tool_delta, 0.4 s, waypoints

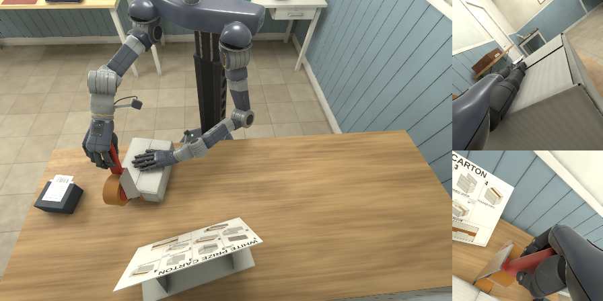R -343 618 352, -3 98 -18, -10 -18 -98, 16, tips 15 31 124, 21 62 127, 4 63 126, -13 53 122, -27 55 110. L -291 899 492, -47 88 -6, 87 48 15, 30, tips 52 -105 74, 27 -146 94, 4 -154 101, -18 -145 97, -40 -124 84. Base. Camera 1745, 3 84 54, 100 -3 0

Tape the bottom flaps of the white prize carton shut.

R498446495478500500486t503527489i498468484m501487495r500501500l500500500 L499503506500500500501t498500501i500500500m500501501r501503502l500500500 B500500500
